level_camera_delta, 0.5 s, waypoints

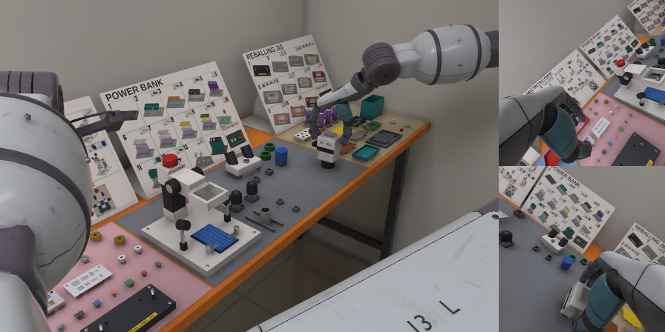R 224 509 1133, 0 100 -1, -80 0 61, 70, tips 21 13 153, 30 103 155, 6 103 154. L -297 384 565, 0 100 0, 49 0 -87, 42, tips 21 -27 153, 30 -89 155, 6 -89 154. Base. Camera 608, -1 47 88, 100 2 0

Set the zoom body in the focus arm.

R500507500500500500495t500505500i500497500m500496500 L500500500500500500501t500500500 B500500500
